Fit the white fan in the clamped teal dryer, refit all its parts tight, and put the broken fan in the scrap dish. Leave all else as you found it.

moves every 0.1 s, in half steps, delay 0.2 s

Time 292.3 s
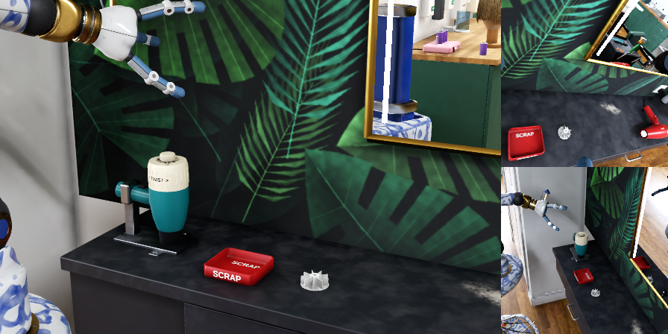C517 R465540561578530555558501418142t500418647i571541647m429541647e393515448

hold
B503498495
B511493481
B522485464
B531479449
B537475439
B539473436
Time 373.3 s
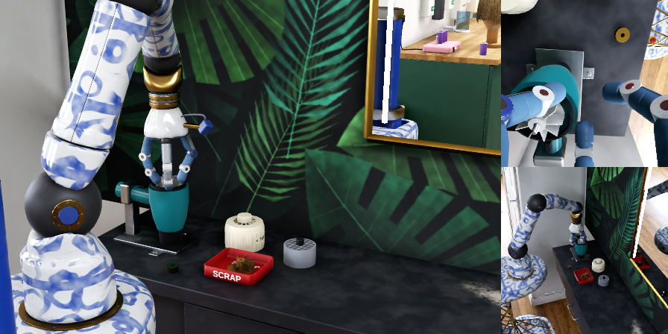C517 R454612598501600500420501440037t500473646i523513647m476513647e454512526

R507588455500490500500t500499501i501501501m499501501
R504584471500490500500
R502570483499492498500
R499554493499492498500
R500538497500492500500i501500500
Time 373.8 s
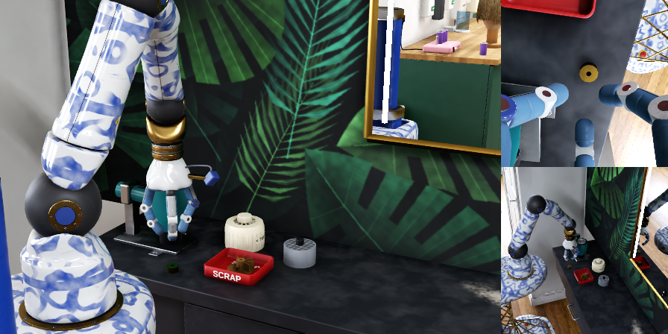C517 R457632584500600500425500434031t500475646i520512646m479512646e458513526

R502520499
R500506500502498499500
hold
hold
R500512500
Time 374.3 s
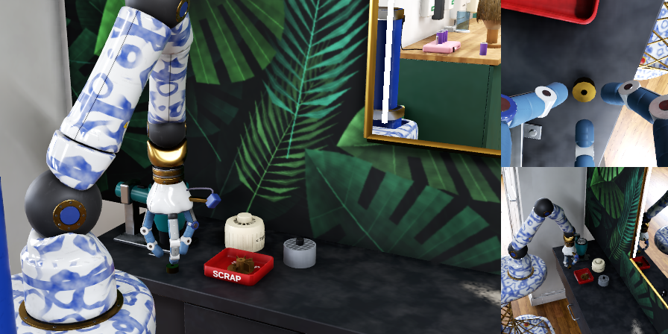C517 R457643582500600500429500429034t500474647i522513647m478513647e463517531

R498524501
R498528501
R498524501t500503500i498499500m503498500
R500518500t500506500i496498500m504497500
R500514500m505497500
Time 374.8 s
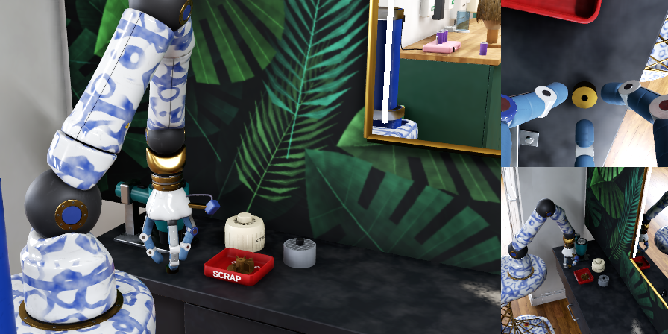C517 R457647582500600500429500429034t500474647i522513646m478513647e464519534

R500508500t500506500i496498500m505497500
Rt500506500i496498500m504498500
Rt500506500i496498500m504498500
Rt500500499i500499500m505497500
Rt500503498i497497498m503498498
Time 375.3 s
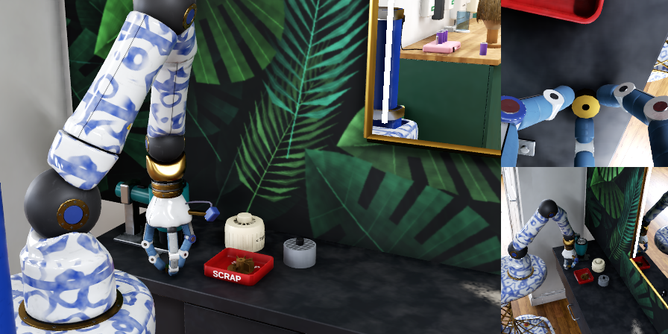C517 R456650582500600500429500429023t500482647i518511647m483510647e465520537

Rt500506497i492495496m507496496
Rt500511495i488493494m510494494
R502498499t500510496
R500490500
R500476500500498500500
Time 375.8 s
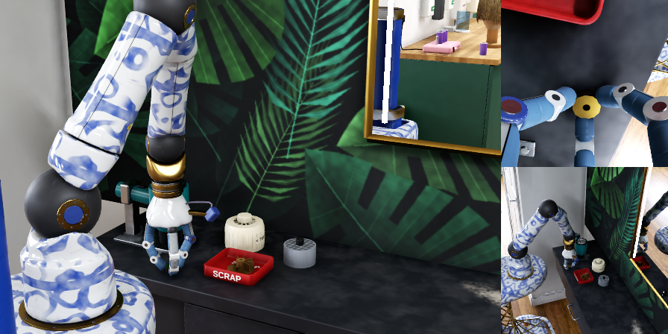C517 R456650582500600500429500429020t500483646i517510646m485509646e465520537

R500462500500496500500
R500448503500496500500
R499432508498494501500
R499418514498494501500
R499408521500496500500e467478457
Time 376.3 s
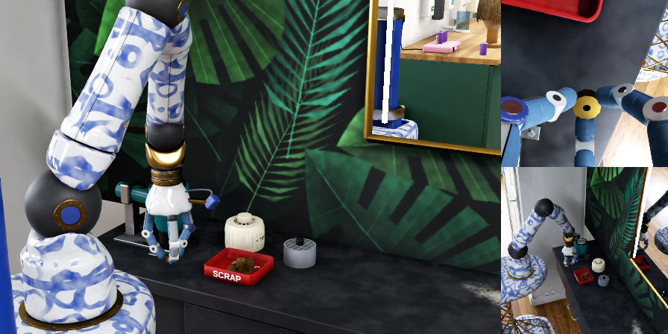C517 R456642583500600500431501428019t500484646i517510646m485509646e462516531

R497404534500496500500e470484470
R495406545498494501500
R495414558498494501500
R494422569500496500500
R495438576500496500500
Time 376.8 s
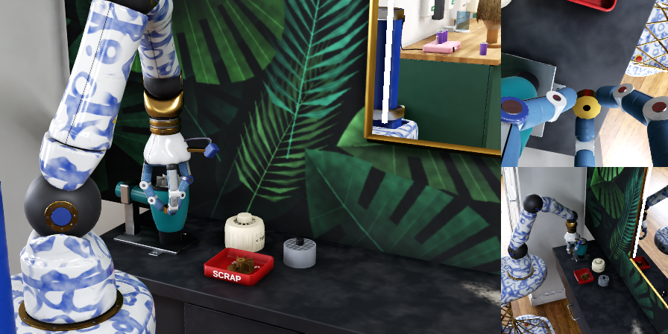C517 R456621589500600500434500425019t500484646i517510646m485509646e454511522

R493456580500494500500
R495478576500494500500
R495496563500496500500
R496510542500496500500
R499516524502496499500
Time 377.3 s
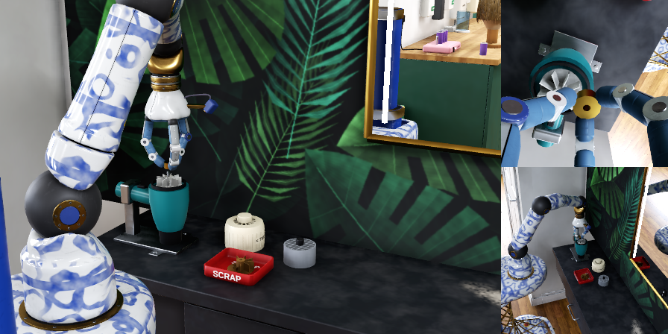C517 R454604609500600500439500421019t500484646i517510646m485509646e460516532

R499512511503496500500
hold
hold
hold
R496504498
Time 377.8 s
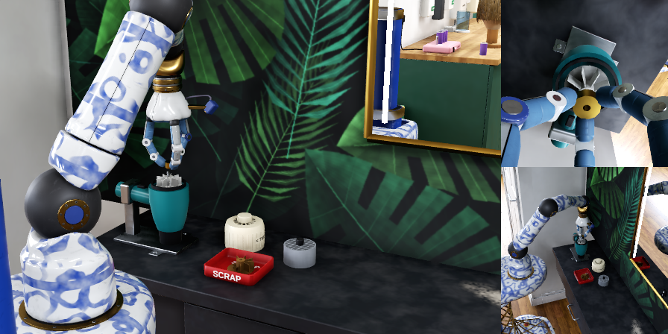C517 R453606616500600500441500419019t500484646i517510646m485509646e463520539

R493510498
R493510501
R496508501
R497506500
R497504500
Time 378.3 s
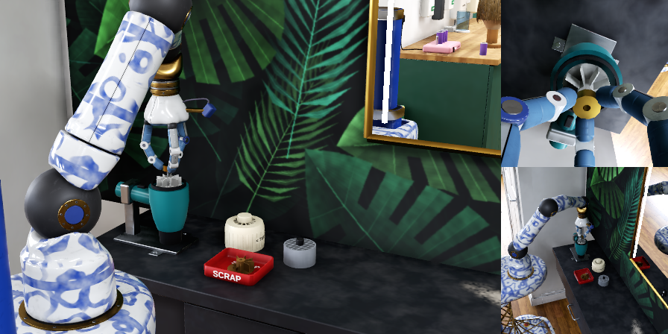C517 R452608616500600500441500419019t500484646i517510646m485509646e463520539

R498504501
R501506502
hold
hold
hold
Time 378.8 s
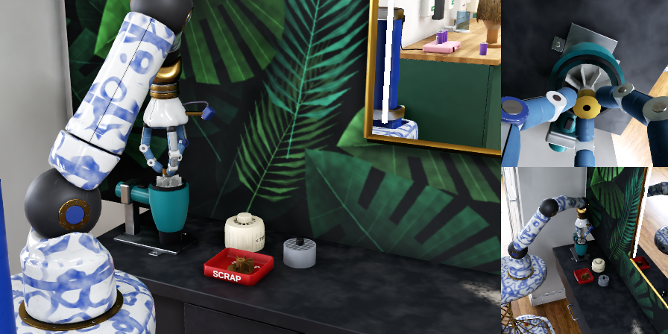C517 R452610616500600500441500419019t500484646i517510646m485509646e464520540

R500504500
R502508499500504500500
R502506499500528500500
R502502499500554500500
R502500499500578500500
R502500499500596500500
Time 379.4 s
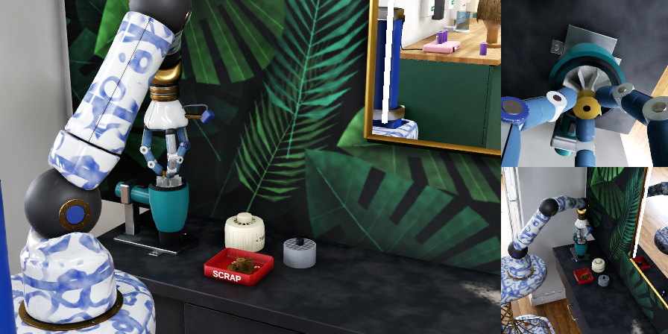C517 R452611616500600500435500424019t500484646i517510646m485509646e463520540

R500500497501602502500
R500500497503602500500
R500500497500604500500
R500500497500604500500
R500500497501604502500
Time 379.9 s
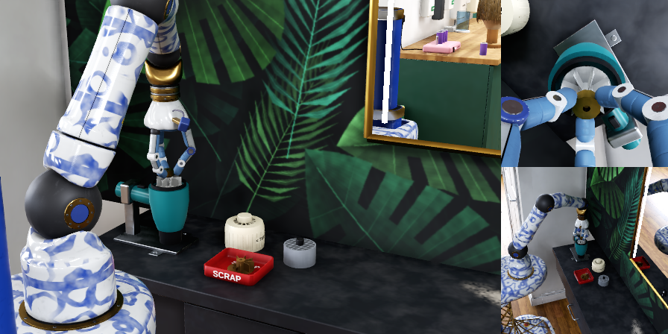C517 R452611616500600500400500509019t500484646i517510646m485509646e456517540

R499500496503604500500
R499500498500604500500
R499500498500604500500
R499500498501602502500
R499500498503602500500
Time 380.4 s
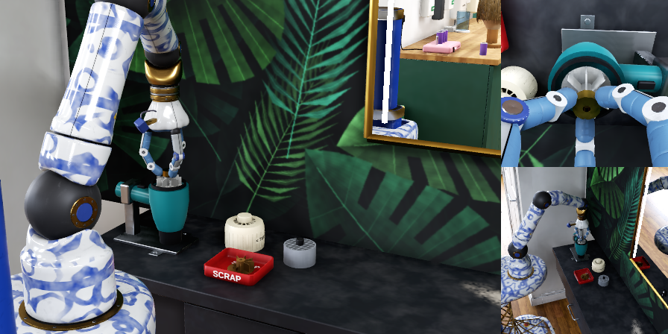C517 R452611615500600500443500582019t500484646i517510646m485509646e449515541

R497500500501604502500
R497500500500604500500
R497500500500604500500i489494495m510492495
R497500500503604500500
R498500501503604500500
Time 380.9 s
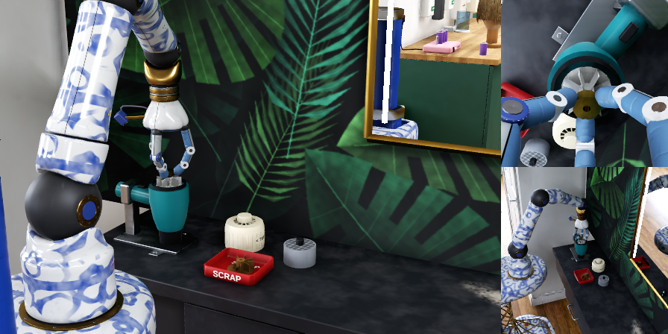C517 R452611615500600499543500590019t500484646i517510646m485510646e444514541

R498500501501602502500
R500500503501604502500e495500504
R500500503500604500500
R500500503500604500500
R500500503503604500500
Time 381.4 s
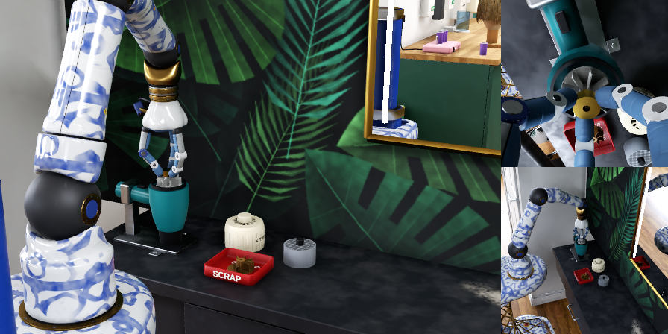C517 R452611615500600500599500516019t500484646i516510646m485509646e441514542

R501500502503602500500
R501500502500602500500
R501500502500604500500
R501500502502602499500
R503500500502588499500
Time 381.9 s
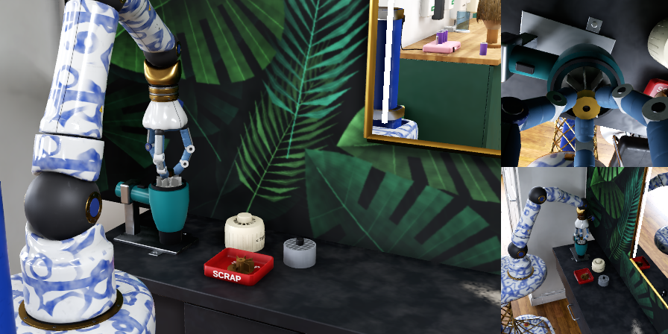C517 R452611616500600500570500428019t500484646i516510646m485509646e438514543

R503500500500570500500t500506497i492495496m508495496
R503500500501544502500t500502499i497498499m503498499
R503500500500522500500t500499500i501500500m500501500
Rt500499500i501501500m499501500
Rt500498500i502501500m499501500
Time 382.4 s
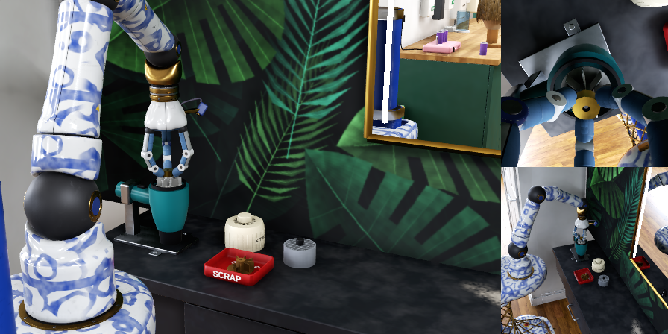C517 R452611616500600500513500401020t500483647i517510646m484509647e435514544

Rt500498500i502502500m498501500
Rt500497500i503502500m498501500
Ri501501500m498501499
R500500500500496500500
R500500500500472500500t500498500i500499500
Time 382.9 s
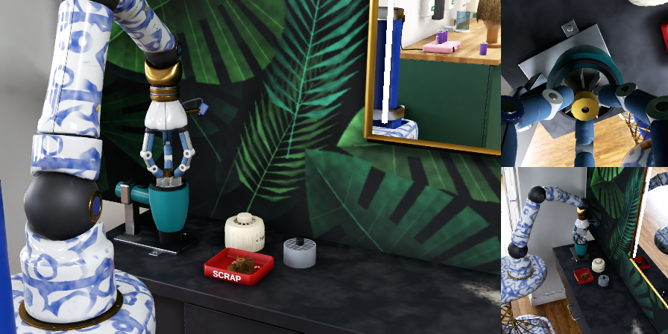C517 R452611616500600500512500401027t500480647i519512646m481511647e435514544

R500500500500446500500
R500500500500420500500m500500501
R499500498500402500500t500499500
R500500500499396498500
R500498500499394498500
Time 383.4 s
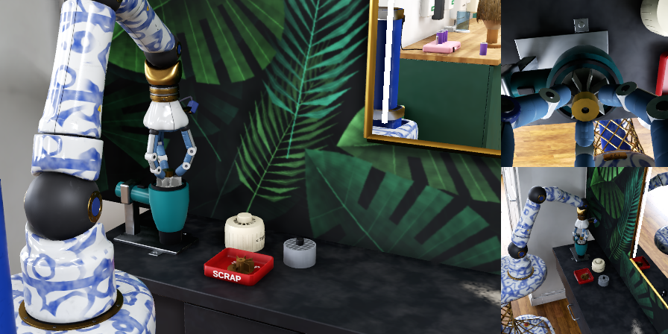C517 R452612616500600500555500417029t500477647i520511646m480512646e436514544

R500500500498392501500
R502500499498394501500e520502496
R500500500499394498500
R500498500499394498500
R499498498500394500500
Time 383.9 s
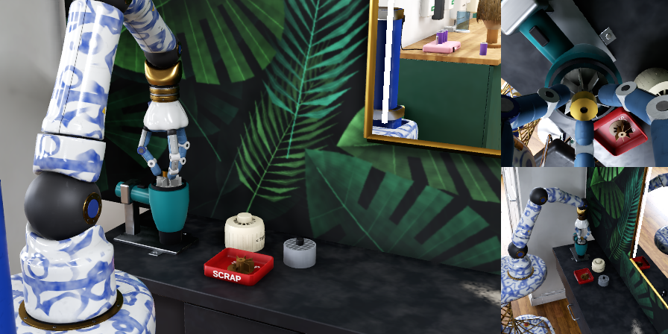C517 R452611616500600500600500500029t500477647i520511646m480512647e440514543

R500500500498394501500
R500500500497394500500
R500500500499394498500
R500500497500394500500
R500500497499394498500e523504497
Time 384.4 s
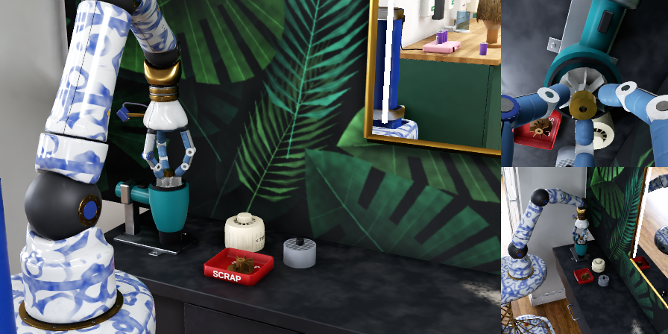C517 R452611616500600500555500584029t500477647i520511646m480512647e444515542

R500500500497394500500
R501500502497394500500
R500500500500394500500
R499500498500394500500
R500500500499394498500
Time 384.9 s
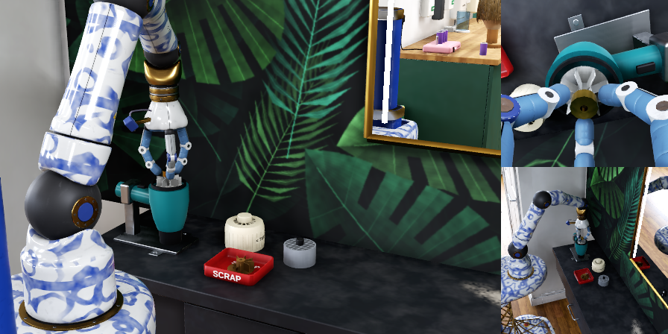C517 R452611616500600500461500592029t500477647i520511646m480512647e449515541

R500500500497394500500
R500500500497394500500
R500500500500394500500
R500500500500402500500
R499500498499416498500t500503500i498499501m503498500e526508497
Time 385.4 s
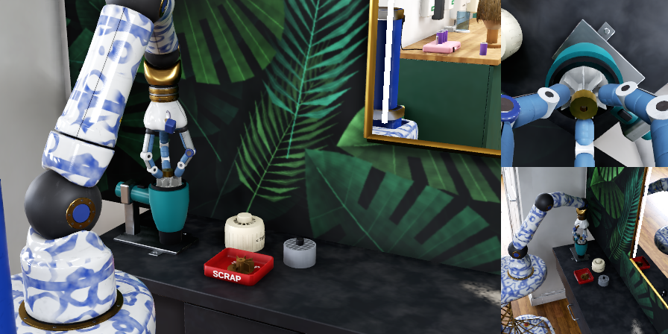C517 R452611615500600500402500518029t500477647i520511646m480512647e454517541

R499500498499442498500t500505500i496498501m505497500
R500500500500468500500t500505500i496498500
Rt500506500i495497500m505497500
Rt500500499i495497499m501499499
Rt500504498i495497498m505497498
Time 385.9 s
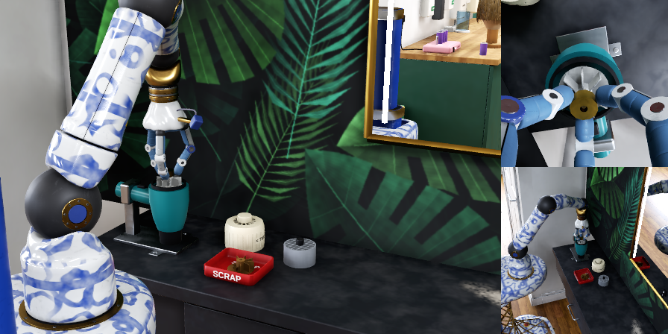C517 R452611615500600500407500462022t500480647i517510647m484509647e459518540

Rt500508496i490494495m510494495
R500500500500504500500t500510496i490494494m511494494
R500498500500526500500
R500498500500554500500
R500498500501582502500
R500498500501600502500i490495495m510494495
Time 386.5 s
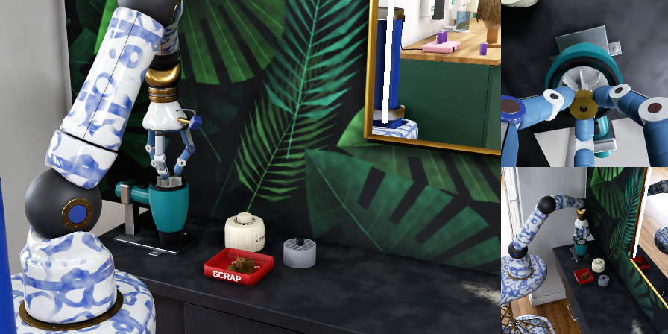C517 R452611615500600500405500470019t500481647i515509647m485509647e458518540

R500498500501608502500t500510496i488494494m511493494
R499498498502608499500t500511495i487493493m513492493
R499498498502608499500t500512495
R499498498501610502500i487492493m514492493
R500498500501610502500m514492492
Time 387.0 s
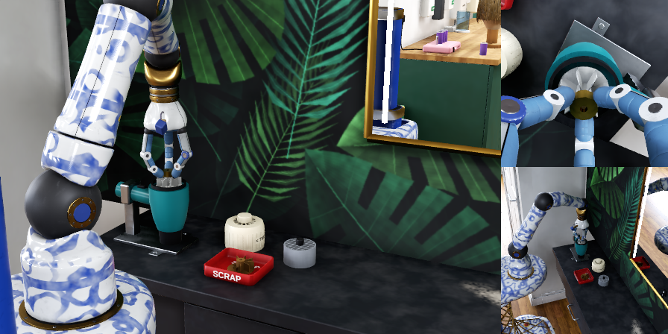C517 R452612615500600500416500555019t500482647i515509646m485508647e452516541

R499498498501608502500
R499498498501608502500
R499498498500610500500
R500498500500610500500
R499498498503608500500
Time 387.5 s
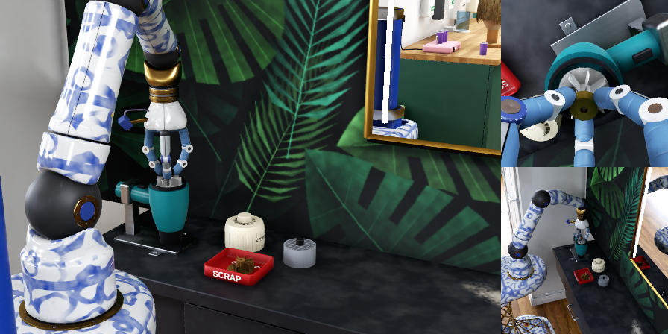C517 R452612615500600500492500600019t500482646i515509646m484509647e446515541

R499498498503608500500
R500498500501608502500
R500498500501608502500
R500498500500608500500
R500498500500610500500
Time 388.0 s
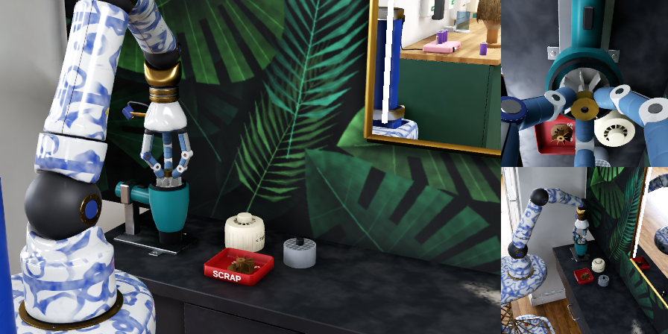C517 R452612615500600500586500551019t500483646i515509647m485509647e442514542

R500498500502610499500e492500499
R499498498502608499500
R500498500501608502500
R500498500501610502500
R500498500502608499500
